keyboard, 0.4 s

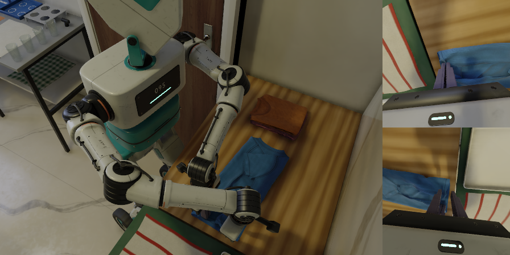R 122 929 375, -3 98 18, -59 13 -80, 30. L 44 985 447, 8 100 -5, 56 -1 83, 3. Base. Camera 1013, 0 77 64, 100 1 0

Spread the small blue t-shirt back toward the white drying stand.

L> f1 s1 z3
